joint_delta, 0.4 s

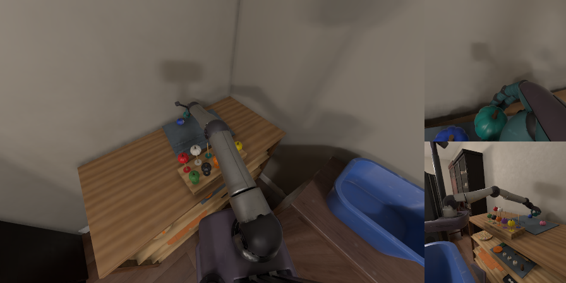R joints -11 80 6 29 -11 21 36, 875 213 67, 20 34 -92, 97 -20 14, 48, tips 15 14 124, 24 78 126, 6 76 125, -10 42 57, -22 42 51. Torso joints 638. Base. Head -8 50. Camera 20 144 759, 63 -9 -77, -14 -99 0

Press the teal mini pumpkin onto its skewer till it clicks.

R630319669822446398358485t501518497i499490499m500492498r500500500l500500500 B500500500
